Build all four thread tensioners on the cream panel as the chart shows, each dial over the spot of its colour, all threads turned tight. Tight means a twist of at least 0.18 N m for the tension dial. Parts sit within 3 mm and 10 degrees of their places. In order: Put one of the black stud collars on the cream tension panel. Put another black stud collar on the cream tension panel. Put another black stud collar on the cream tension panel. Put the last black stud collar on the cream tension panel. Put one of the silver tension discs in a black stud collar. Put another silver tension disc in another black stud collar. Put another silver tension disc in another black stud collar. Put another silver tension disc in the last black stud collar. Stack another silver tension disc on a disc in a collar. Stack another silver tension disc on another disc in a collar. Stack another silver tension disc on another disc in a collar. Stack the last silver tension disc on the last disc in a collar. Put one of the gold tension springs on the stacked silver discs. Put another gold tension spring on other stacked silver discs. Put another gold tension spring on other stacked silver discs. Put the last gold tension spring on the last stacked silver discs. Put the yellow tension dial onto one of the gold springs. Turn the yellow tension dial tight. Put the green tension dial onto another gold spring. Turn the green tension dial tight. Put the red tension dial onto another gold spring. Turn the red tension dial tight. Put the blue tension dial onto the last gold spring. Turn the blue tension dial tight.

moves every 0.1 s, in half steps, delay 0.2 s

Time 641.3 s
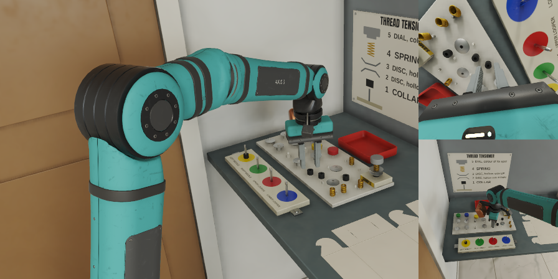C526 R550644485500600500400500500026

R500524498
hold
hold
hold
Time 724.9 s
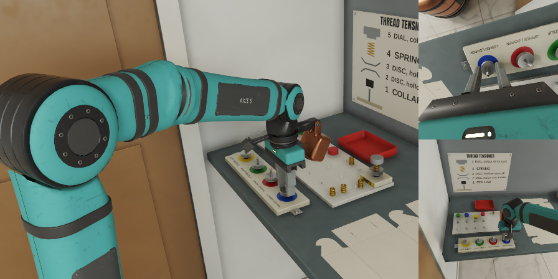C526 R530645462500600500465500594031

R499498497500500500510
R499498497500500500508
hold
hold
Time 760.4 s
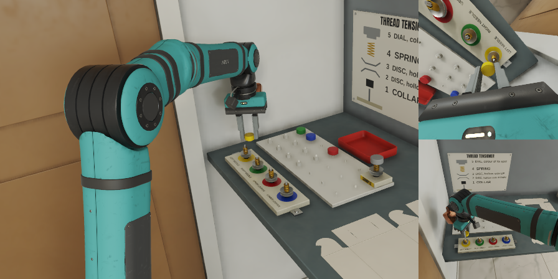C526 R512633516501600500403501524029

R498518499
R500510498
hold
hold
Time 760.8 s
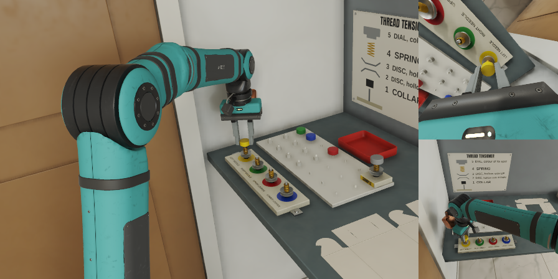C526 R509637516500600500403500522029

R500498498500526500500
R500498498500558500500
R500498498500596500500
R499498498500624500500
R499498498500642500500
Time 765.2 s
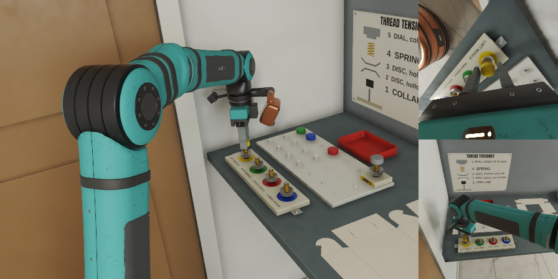C526 R509638516500600500500500600038

R499498497503348499500
R499498497503358499500
R500496497501378499500
R500496497500422500485
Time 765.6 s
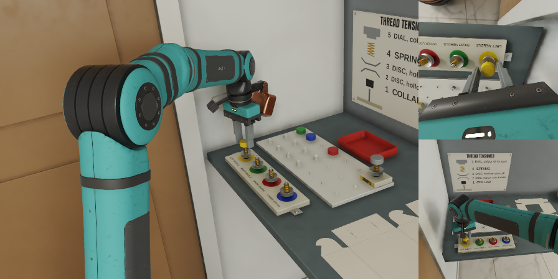C526 R509638516500600500433500574038

R499498498500484500500
R499498498500546500500
R499498496500598500500
R498498496500630500500
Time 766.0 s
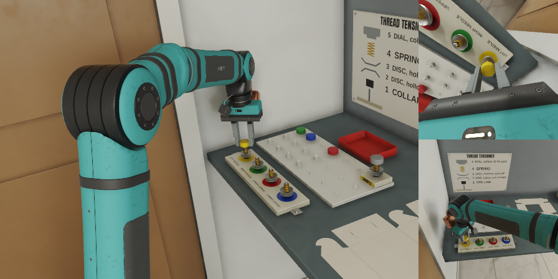C526 R509638516500600500405500531029

R498498497501646502493
R499498498500650500504
R500498497500652500500
R499498497502652501500
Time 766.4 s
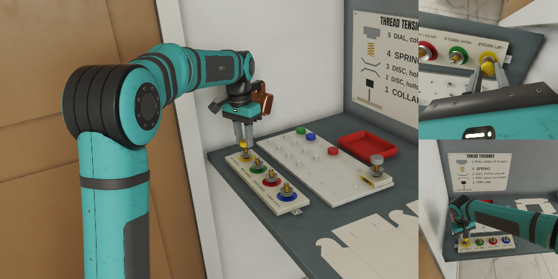C526 R509638516500600500440500580029

R499498498502654500500
R498498498502652500500
R500498498500652500500
R499498498500652500500
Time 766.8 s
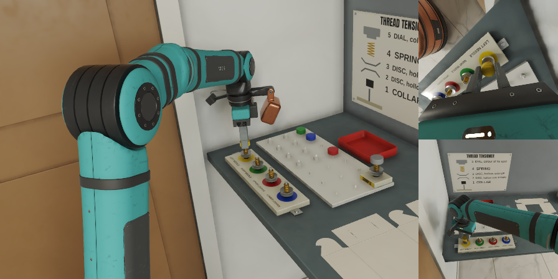C526 R509638516500600500529500596029

R499498498500654500500
R499498499500652500500
R498498499500636500500
R500498500502612501500
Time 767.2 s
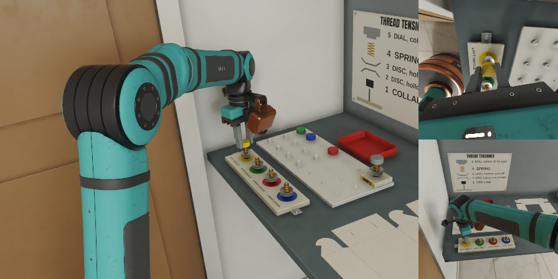C526 R509638516500600500585500552029

R500498500502574500500
hold
hold
hold
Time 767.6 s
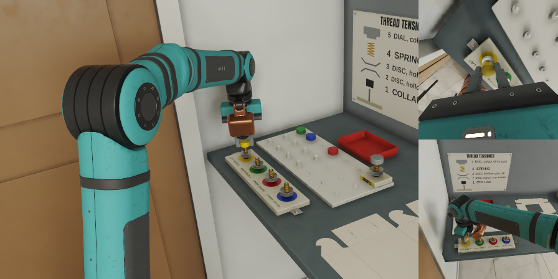C526 R509638516500600500599500488029

hold
hold
R500496498500500500500
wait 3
R500496498500500500500
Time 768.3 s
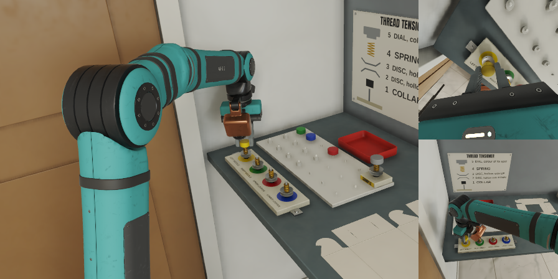C526 R509638516500600500598500481029

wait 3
R500496498502472498510
R500498500502442498509
R500498500502402498500
R500498498500376500500
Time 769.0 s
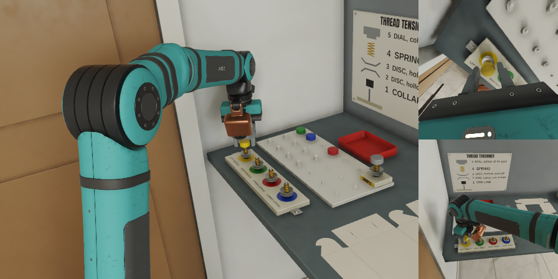C526 R509638516500600500600500492038

R498498498500358500500
R499496498500352500500
R499496497500348500500
R500496497501348498500
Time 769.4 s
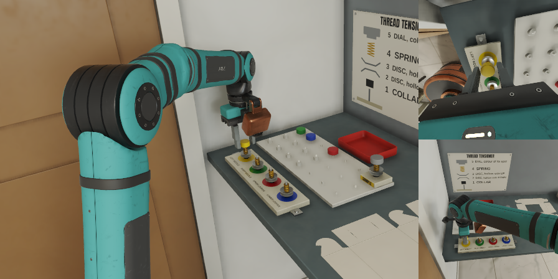C526 R510639516500600500586500551038

R499496499501348499500
R499496498502348499500
R497496499500348500500
R500498498500348498500
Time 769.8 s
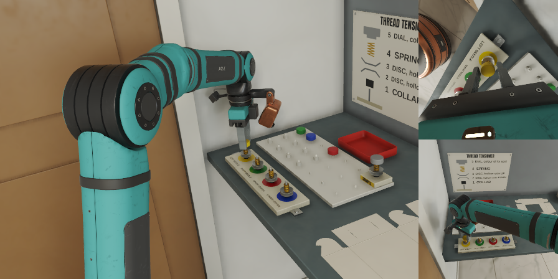C526 R509638516500600500510500599038

R498498498500346498500
R499498497500346500500
R498496496500358500500
R500496497500378500500
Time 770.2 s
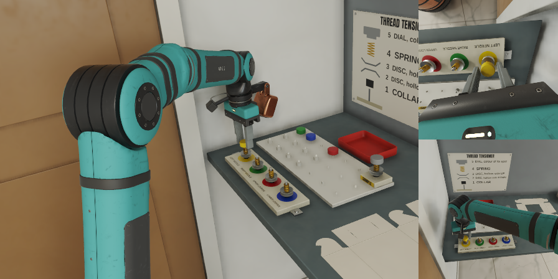C526 R509639516500600500441500581038

R500496497500422500485
R499496498500484500500
R499498498500548500500
R499498498502600499500
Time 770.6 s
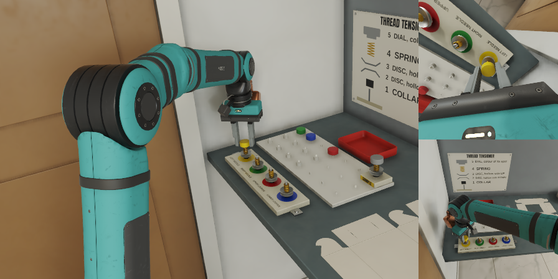C526 R509638516500600500405500531029

R499498498502630499500
R499498498501646502493
R499498498501650502500
R500498497502652501504
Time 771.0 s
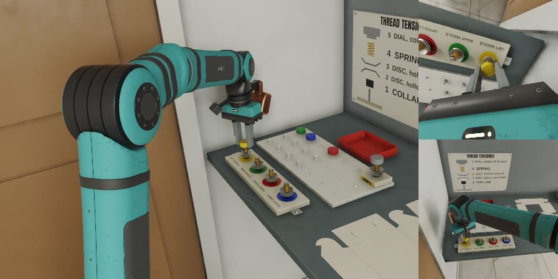C526 R509638516500600500432500573029

R499498497502652501500
R499498498502652500500
R500498498500652500500
R500498498500652500500
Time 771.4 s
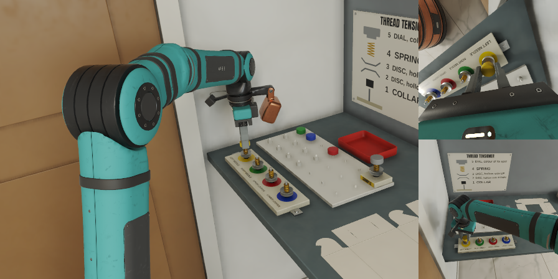C526 R509638516500600500508500600029

R499498498500652500500
R499498498500654500500
R499498499500652500500
R498498499500636500500
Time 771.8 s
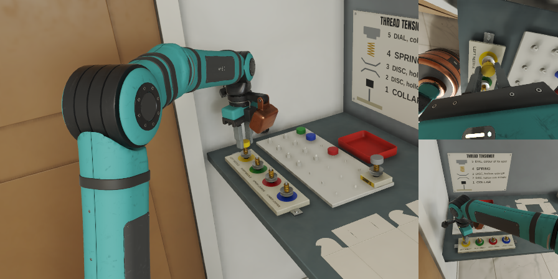C526 R509638516500600500585500552029

R500498500500612500500
R500498498500574500500
R500498498500540500500
hold
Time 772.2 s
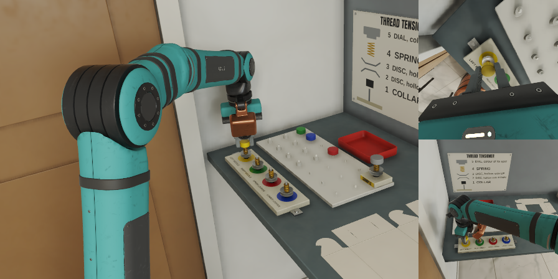C526 R509639516500600500599500488029

hold
hold
hold
R500498500500472500510
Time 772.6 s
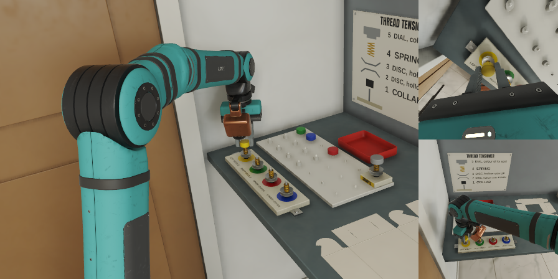C526 R509639516500600500598500481029

R500498500500442500509
R500498498500404500500
R498496498500376500500
R498496496502358500500
R499496498500350500500
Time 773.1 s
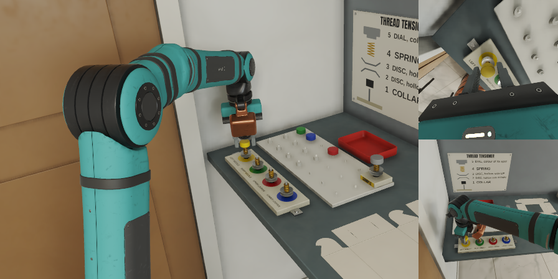C526 R510639516500600500599500514038

R499496497500348500500
R498496499500348500500
R499496499500348500500
R499496498502348499500
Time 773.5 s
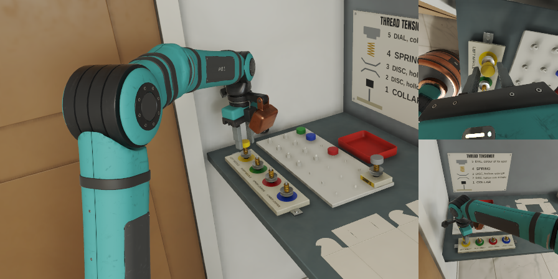C526 R509639516500600500566500575038

R499496496502348499500
R500496496502348500500
R498498498500348500500
R499498497500348500500
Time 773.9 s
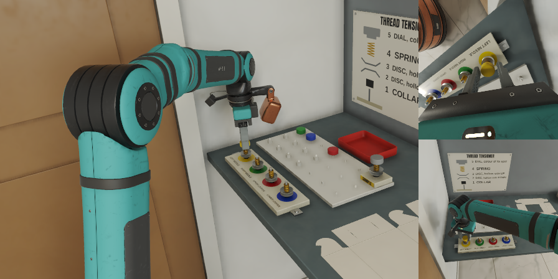C526 R509639516500600500489500599038

R498498499500356500500
R500496497500378500500
R500496497500422500485
R499496498502484499500
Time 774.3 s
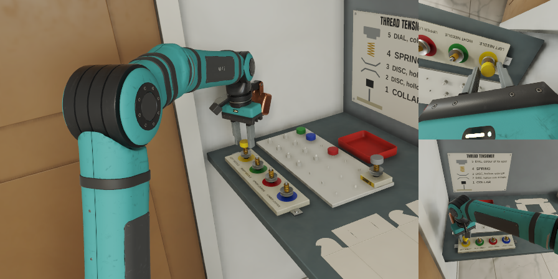C526 R509639516500600500419500559038

R499498498502546499500
R499498498502598499500
R499498498500630500500
R499498498500646500492
